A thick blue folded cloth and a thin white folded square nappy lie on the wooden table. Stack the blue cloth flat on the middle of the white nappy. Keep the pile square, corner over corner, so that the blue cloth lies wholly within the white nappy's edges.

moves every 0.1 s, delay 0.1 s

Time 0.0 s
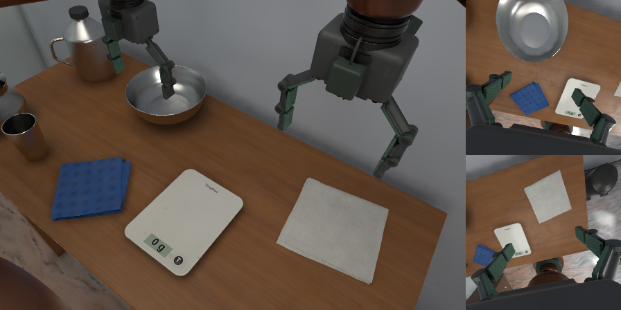C549 R536593333500600500581500441138e567539253 L453618403500600500581500441138e369565373

hold
R493503502500501500500 L496496502
R481508505501504500500 L489489506
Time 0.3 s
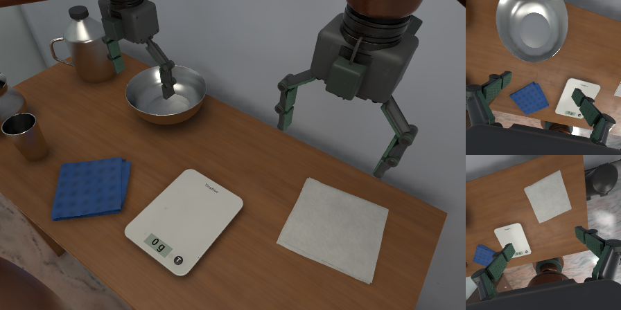C549 R536593333500600500581500441138e567539253 L453618403500600500581500441138e369565373

R465514509501506500500 L480480511
R453519513502509501500 L472473515
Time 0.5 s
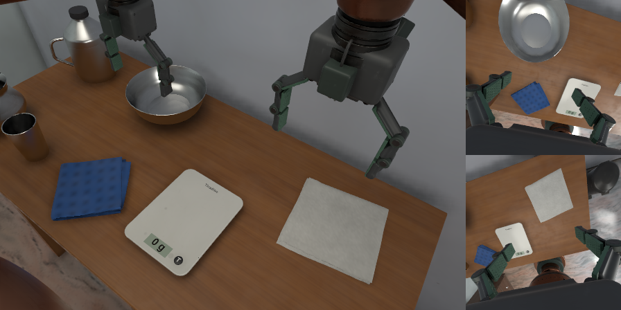C549 R531595335500600501578501438138e566540255 L450615404500600500581500441138e367564373

R445523515502510501500 L468469517
R442525517502511501500 L467467519
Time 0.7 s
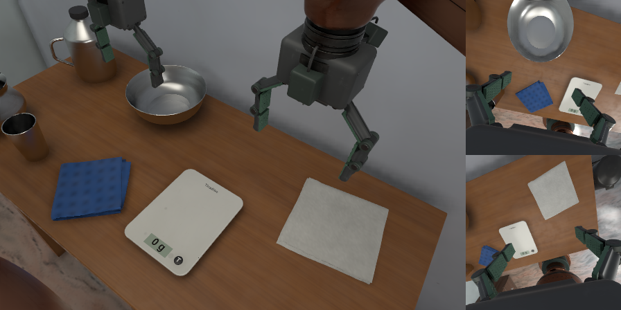C549 R522599337499600502575501434138e564541260 L445610407500600500581500441138e364562371

R441525517502511501500e479502532 L471471516
R440524516502511502500 L476476514
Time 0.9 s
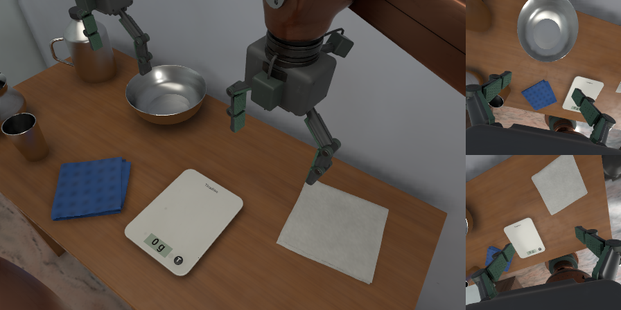C549 R512604340499600502570502429138e560542266 L439605410501600500581500441138e362560370

R440524516502511502500 L484485508
R441525516502511502500 L492492504
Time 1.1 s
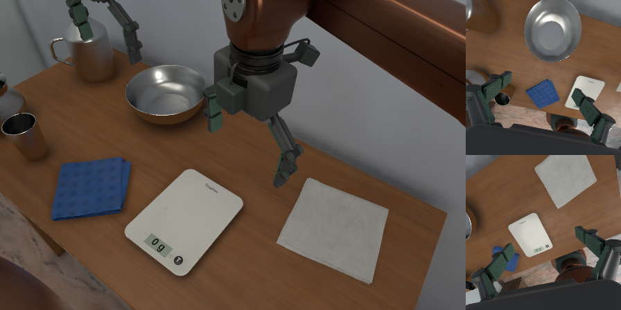C549 R501608342499600503565503424138e556542271 L436601412500600500581499441138e360559369

R442525517502511501500
R441525517502511501500
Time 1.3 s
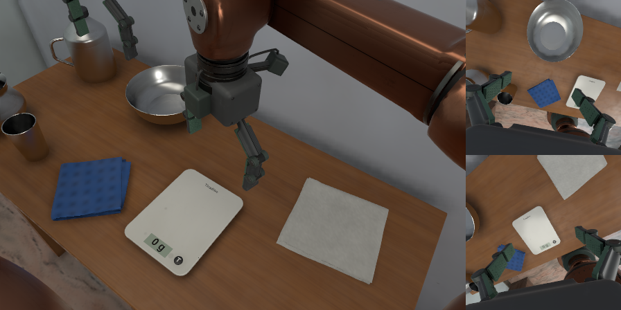C549 R491612344498600504560504420138e550543277 L435601412500600500581500441138e360559369

R441524516503510501500
R441525516503510502500
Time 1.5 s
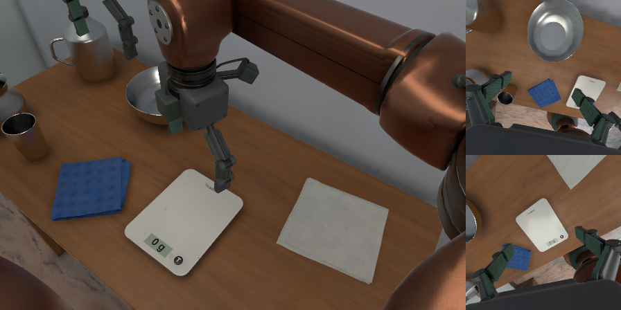C549 R481616347499600505554505416138e544545283 L435601412500600500581500441138e360559369

R442525516503511502500e461507531
R441525516502511502500
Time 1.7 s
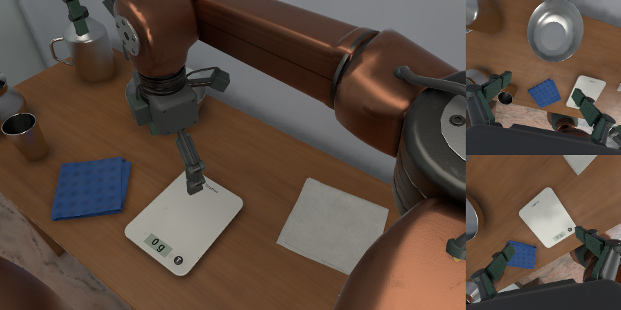C549 R471621350498600507549507413138e537546288 L435601412500600500581500441138e360559369

R441524517503511501500
R440524517503510501500
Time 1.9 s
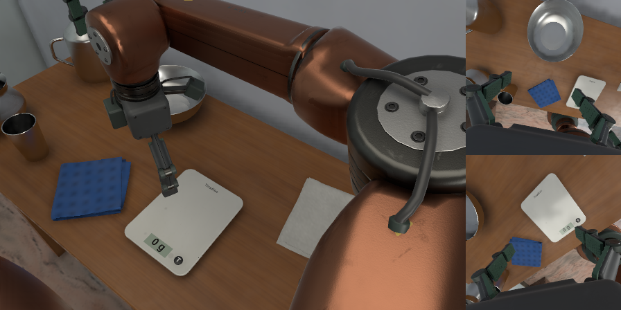C549 R461625352498600507543508410138e529547293 L435601412500600500581500441138e360558369

R441525517503511501500
R442526516503511502500
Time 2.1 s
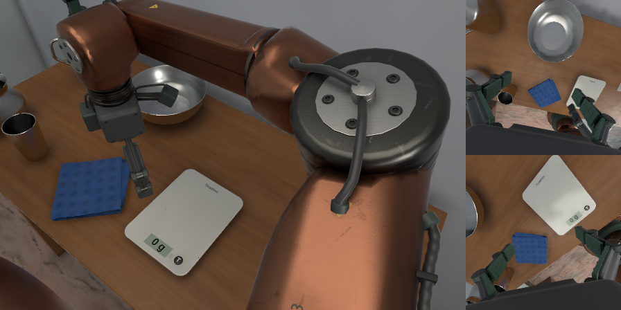C549 R450629355498600509537509408138e520550297 L435601412500600500581500441138e360559369

R444530515503511502500
R448534515503511501500
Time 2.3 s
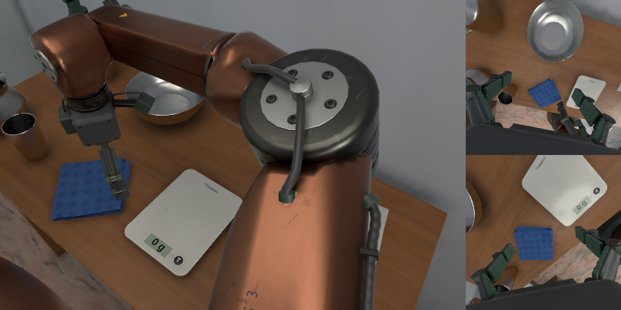C549 R441634357498599510531510405138e512553301 L435601412500600500581500441138e360559369

R454542513503511501500
R461549511503511501500
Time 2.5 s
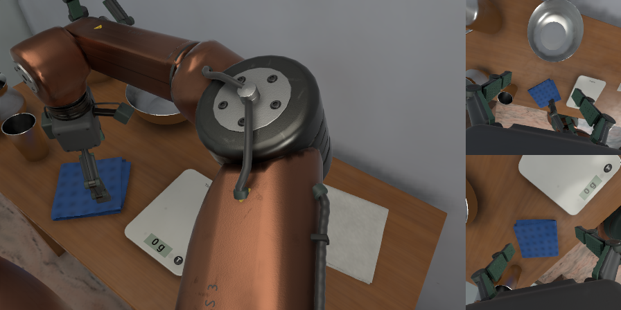C549 R432641359498599511524511404138e503557303 L435601412500600500581500441138e360559369

R471549508503509501500
R482542506502507501500
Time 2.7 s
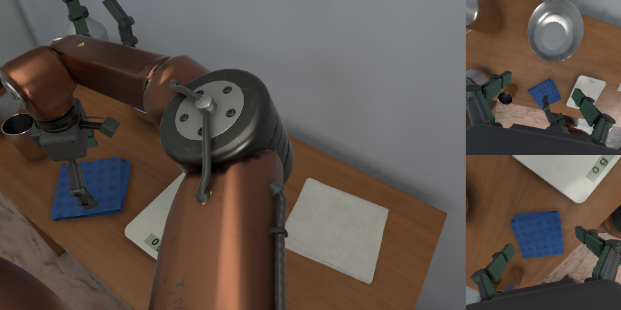C549 R426650360499599512518512402138e496562305 L435601412500600500581500441138e360559369

R491527503502505501500
R497514501
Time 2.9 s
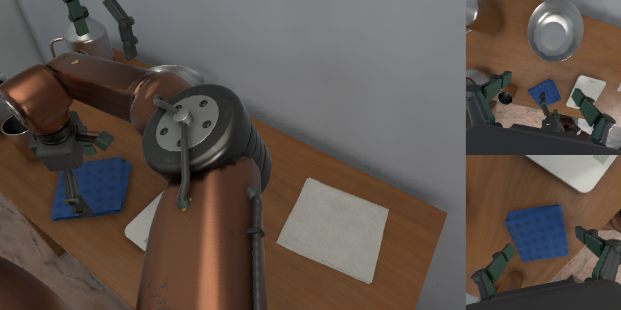C549 R424656361499599513515513402138e493566305 L435601412500600500581500441138e360559369

hold
hold
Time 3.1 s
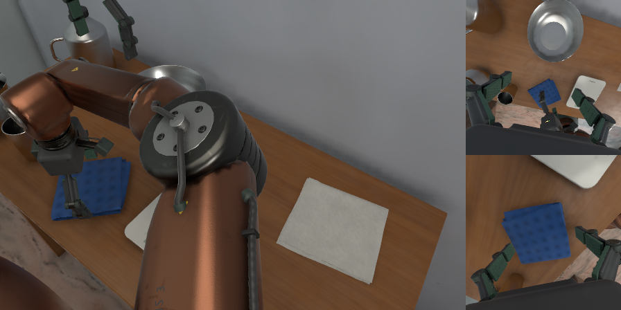C549 R423657361499599514514514402138e493566305 L435601412500600500581500441138e360558369

hold
hold
hold
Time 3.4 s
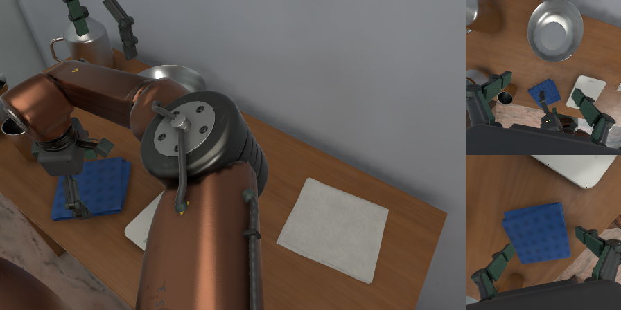C549 R424657361498599514514514402138e494566305 L435601412500600500581500441138e360559369

R499501500
R497502500500499501500
R496504500
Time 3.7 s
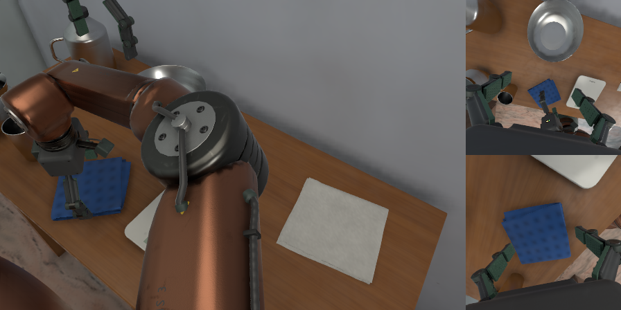C549 R423657361498599514514514402138e493567305 L435601412500600500581500441138e360559369

R496505500
R497506500
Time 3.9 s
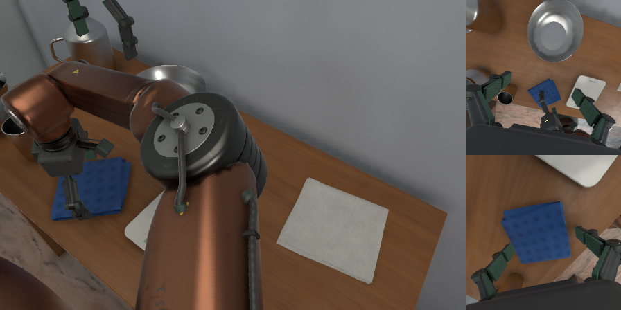C549 R423658361498599514514514402138e493568305 L435601412500600500581500441138e360559369

R498507499
R500507499
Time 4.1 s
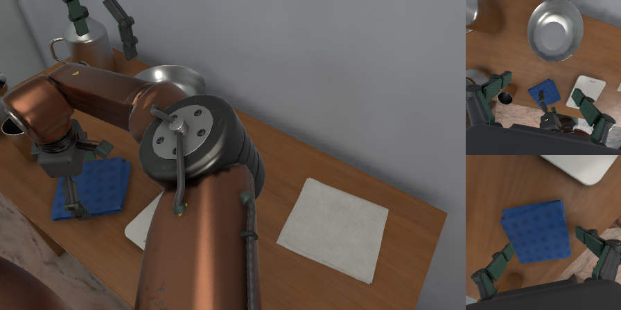C549 R422659362497599514514514402138e493568305 L435601412500600500581500441138e360559369

R500507499
R501507500
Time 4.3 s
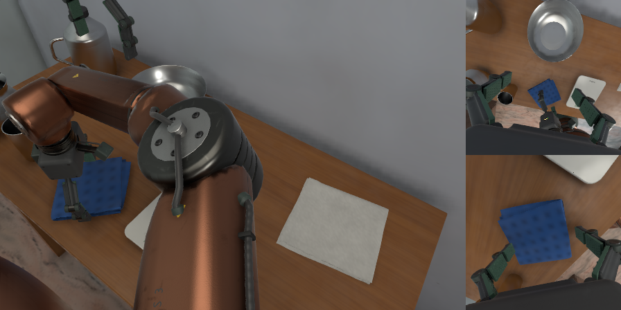C549 R422660361497599514514514402138e493569306 L435601412500600500581500441138e360559369

R500507500
R500507500
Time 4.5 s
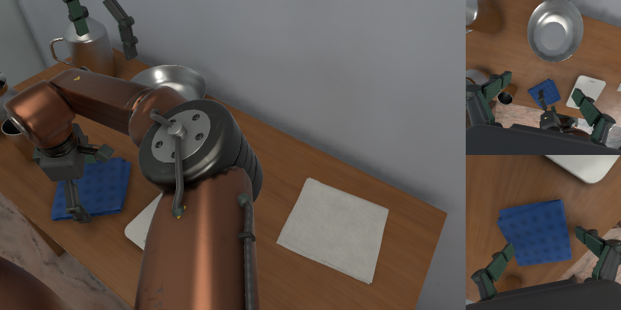C549 R422661361497599514515514402138e492570306 L435601412500600500581500441138e360559369

R500507500
R500507499
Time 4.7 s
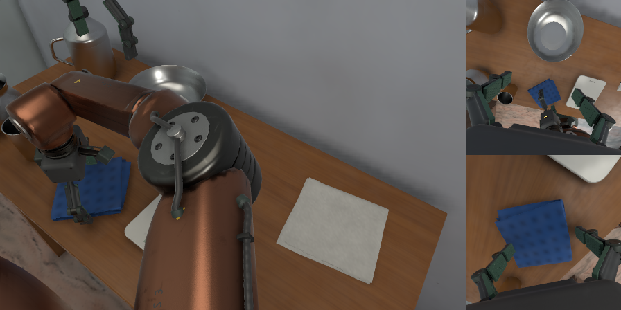C549 R422663361498599514515514402138e492571306 L435601412500600500581500441138e360559369

R500507499
R500507499
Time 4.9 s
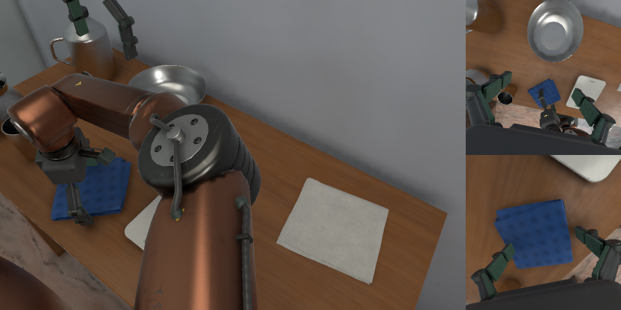C549 R422664361498599514515514402138e492572306 L435601412500600500581500441138e360559369

R500507500
R500506500
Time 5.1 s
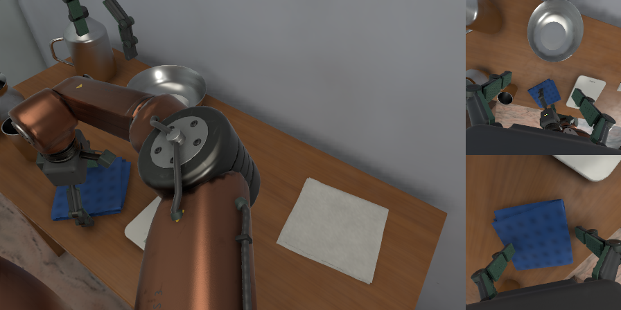C549 R422665361497599514514514402138e492572306 L435601412500600500581500441138e360558369

R500500500
hold
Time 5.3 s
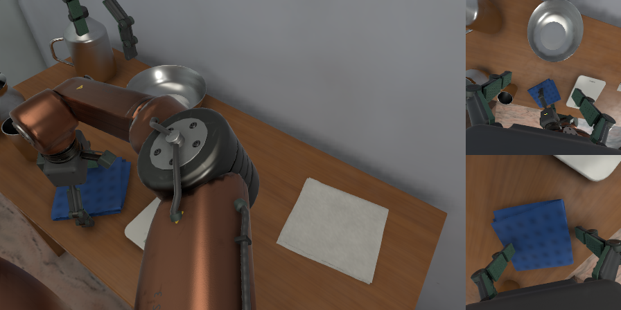C549 R422665361498599513514514402138e492572306 L435601412500600500581500441138e360558369

hold
hold
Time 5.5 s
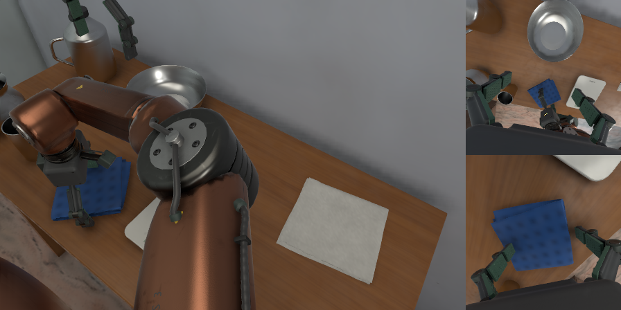C549 R422665361498599513514514402138e492572306 L435601412500600500581500441138e360559369

hold
hold
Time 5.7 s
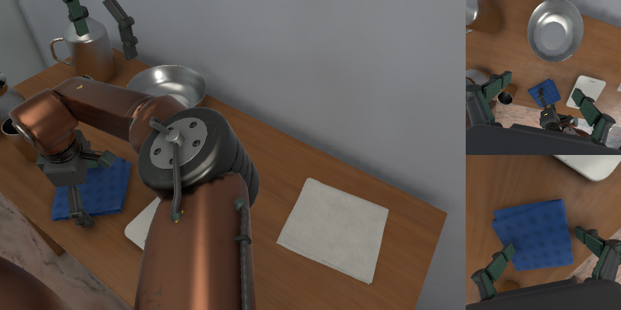C549 R422665361498599513514514402138e492572306 L435601412500600500581500441138e360559369

hold
R500501500
R500501501501500500489
R500499503
R500496505502500500478
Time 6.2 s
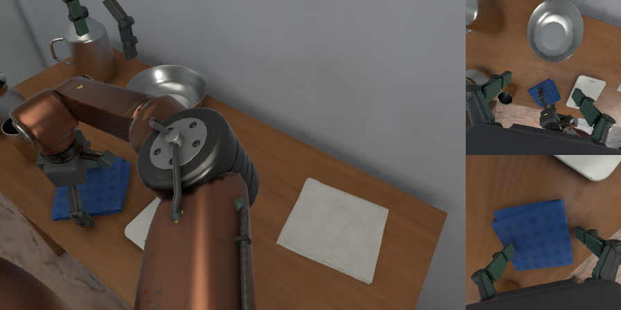C549 R422665361498599514514514402138e492572306 L435601412500600500581500441138e360558369

R500495507503500500500
R500496507503500500473
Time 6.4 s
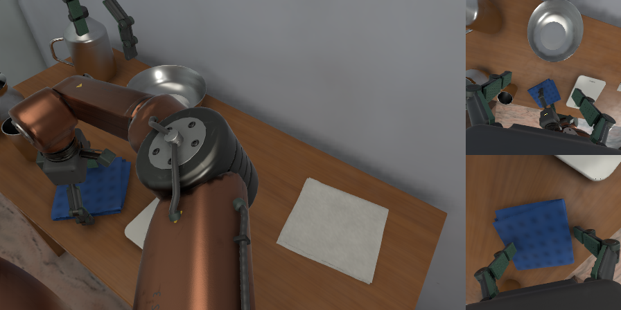C549 R422664362498599514514515402127e491571306 L435601412500600500581500441138e360558369

R500496507
R499498508502500500490
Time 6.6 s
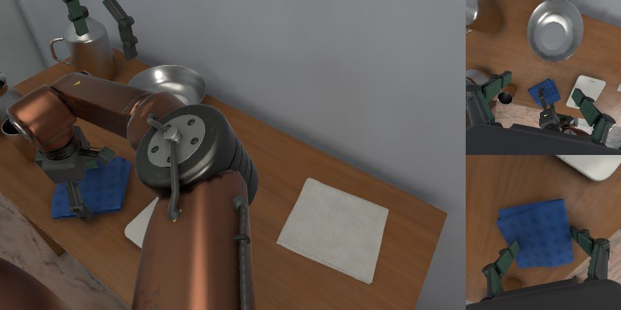C549 R422662364498599516514516402112e491570306 L435601412500600500581500441138e360558369

R500500506502500500490
R500499506502500500490
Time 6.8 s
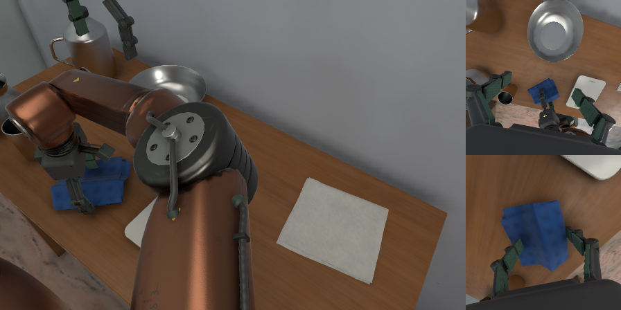C549 R422662365498598517514518403107e491570306 L435601412500600500581500441138e360559369

R500497507503500500468
R500497508503500500460
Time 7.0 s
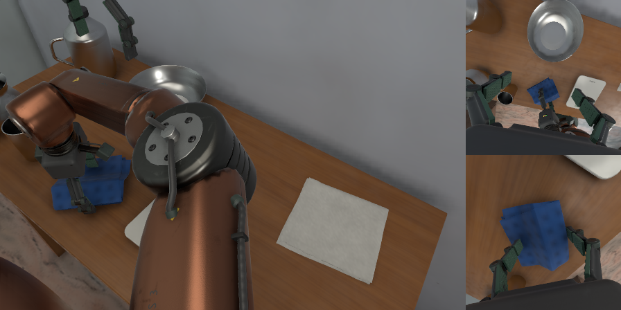C549 R421662366497598518514518403100e491570306 L435601412500600500581500441138e360559369

R499497507502500500490
R500499505501500500490
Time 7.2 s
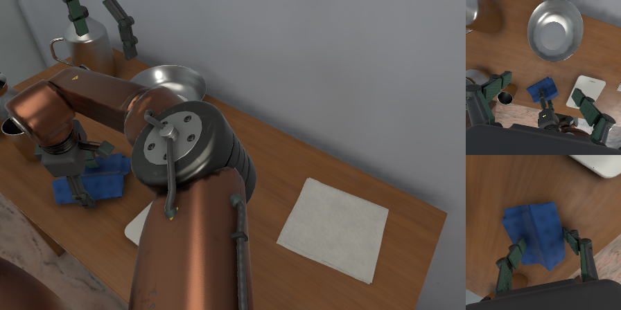C549 R421661367497598520514521403083e491570306 L435601412500600500581500441138e360559369

R500499504500500500490
R500498503500500500490
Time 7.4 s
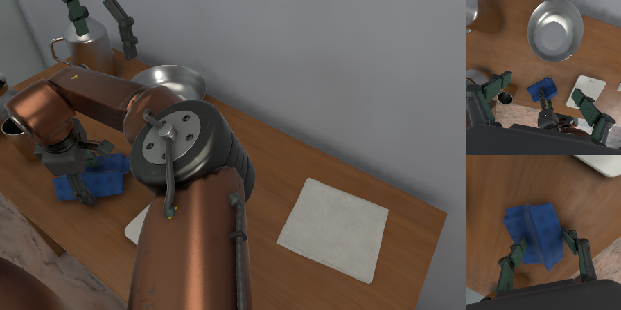C549 R421661368497598521515521403082e490570306 L435601412500600500581500441138e360559369

R500499500500500500490
R500500497500500500490
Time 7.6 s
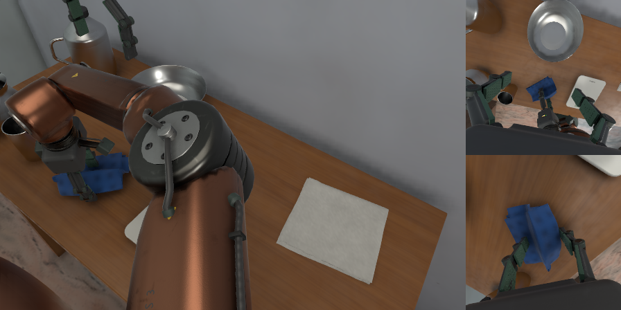C549 R421660369497598521515521403074e490570306 L435601412500600500581500441138e360559369

R500500496499500500490
R500502496499500500490
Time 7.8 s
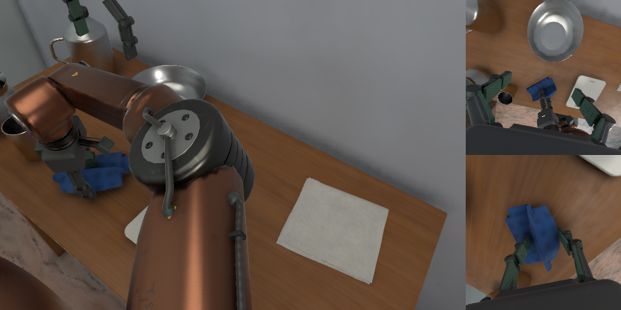C549 R421659369497597522514522404064e491569306 L435601412500600500581500441138e360558369

R500503497498500500490
R500503497498500500461
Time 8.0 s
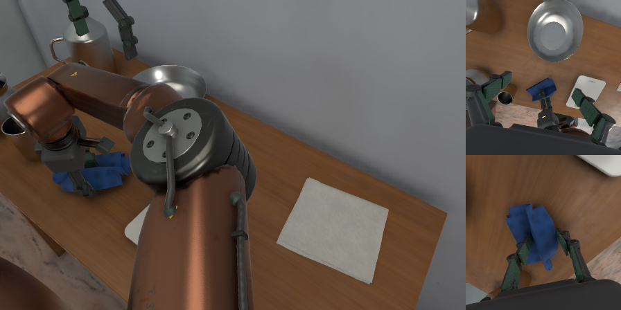C549 R421659369497597522514523404057e491569306 L435601412500600500581500441138e360558369

hold
hold
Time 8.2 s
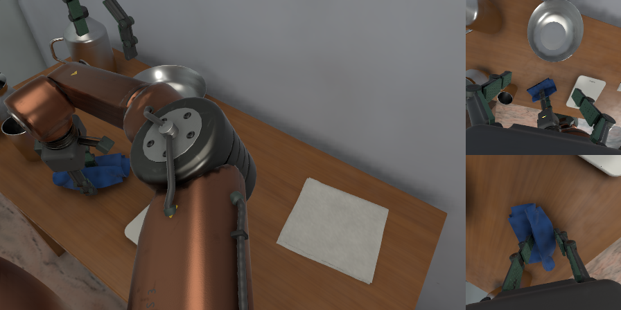C549 R421659369496597523514523404046e491569306 L435601412500600500581500441138e360559369

R500496495
R501483495
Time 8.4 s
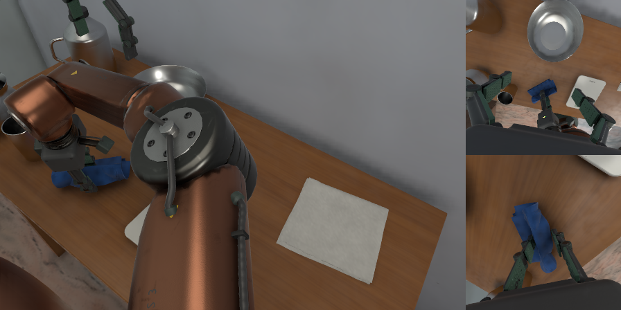C549 R421659369496597523514523404041e491569306 L435601412500600500581500441138e360559369

R502464496498498500500
R505446499500496500500
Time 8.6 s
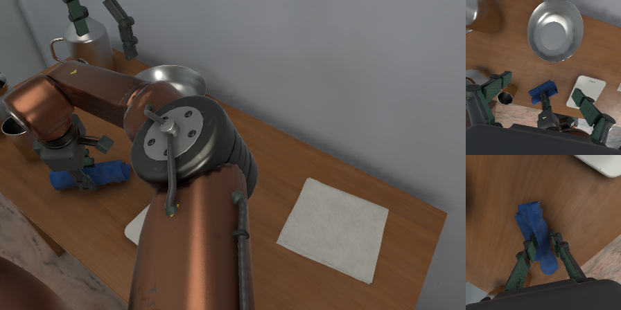C549 R421656368496598521515521403032e492566305 L435601412500600500581500441138e360559369

R516443497500492500500
R530449494501489500500
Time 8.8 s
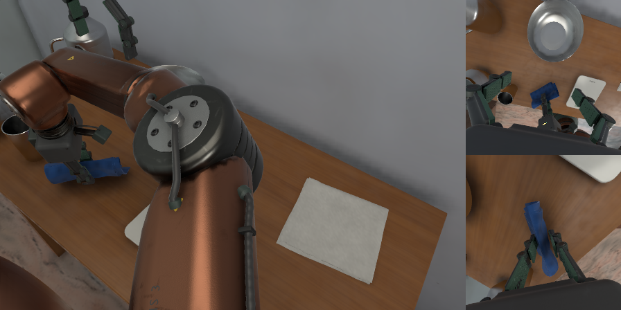C549 R422647368496598521517522404030e495560305 L435601412500600500581500441138e360558369

R546464492501487501500
R557479490501486501500
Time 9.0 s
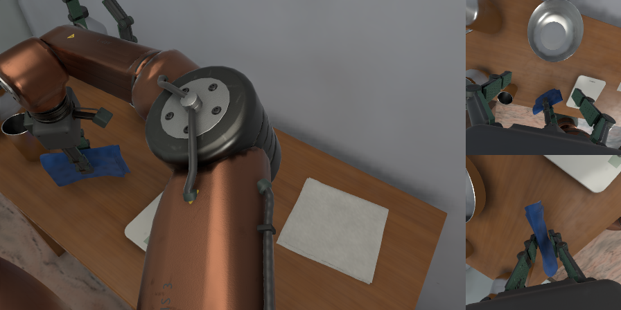C549 R427638367494597522524523406030e503556303 L435601412500600500581500441138e360558369

R564491489501485501500
R566498488501485501500
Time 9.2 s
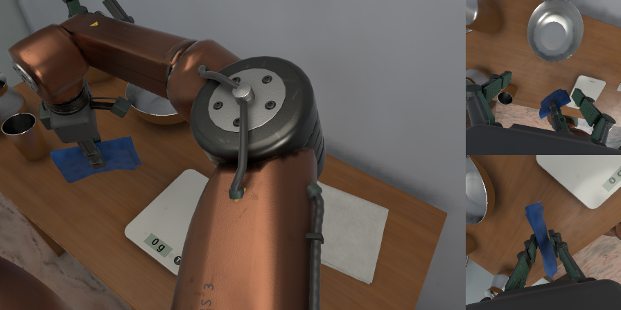C549 R437635366492597522531524408030e515555300 L435601412500600500581500441138e360559369

R566500488501485501500
R565500488500486501500
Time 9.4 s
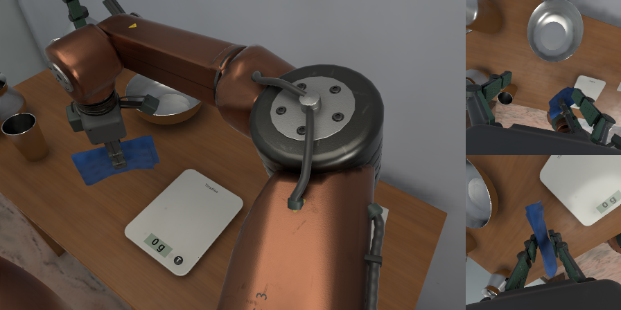C549 R448634365489597523539525412030e527556296 L435601412500600500581500441138e360559369

R565500489500486501500
R565500489501486501500
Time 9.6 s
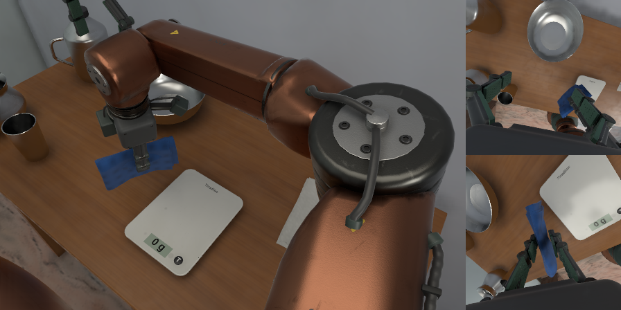C549 R460634363486597522546526415030e537557292 L435601412500600500581500441138e360559369

R566500488501485500500
R566500488501485500500e545508464
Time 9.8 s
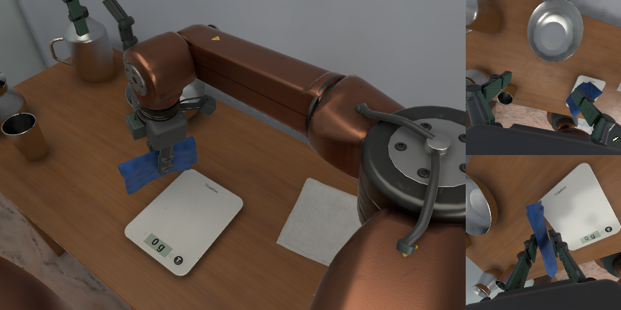C549 R471634362484596522553527420030e546559286 L435601412500600500581500441138e360559369

R565500488501486501500
R565500489501486501500
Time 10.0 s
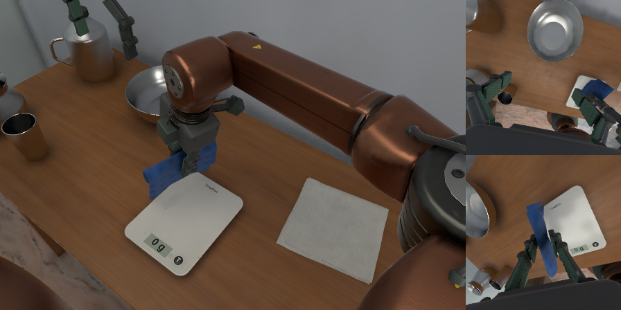C549 R482634360482596521560528425030e553561280 L435601412500600500581500441138e360558369

R565501489501486501500
R565500489502485501500
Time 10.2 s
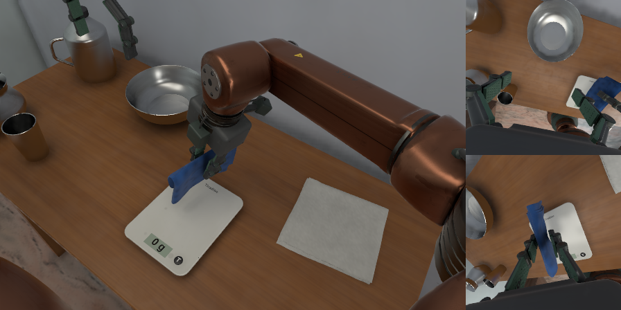C549 R493634359479596520566529431030e560563274 L435601412500600500581500441138e360558369

R565503488502485501500
R564506489502486500500
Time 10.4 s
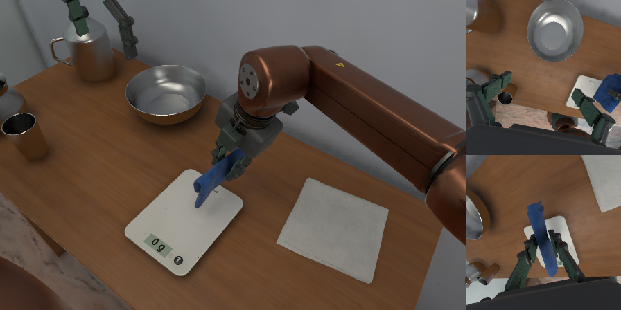C549 R504635357477595519572530437030e565566268 L435601412500600500581500441138e360558369

R564512489501486500500
R562518489501486500500
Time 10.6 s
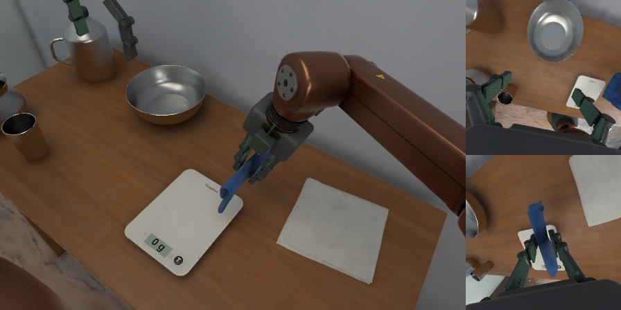C549 R516636356475595518577531444030e569569264 L435601412500600500581500441138e360558369

R553519490501487501500
R541518492501490500500
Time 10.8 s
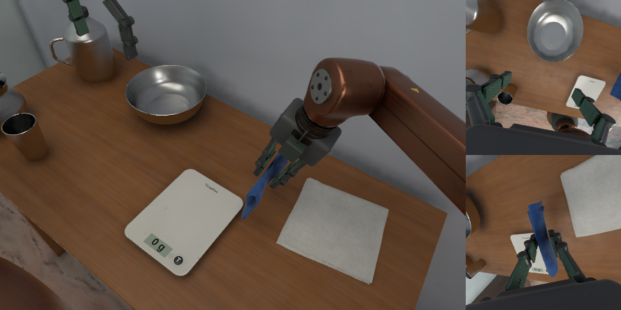C549 R526639355473595516581532450030e571573260 L435601412500600500581500441138e360559369

R525512496501494500500
R511506498
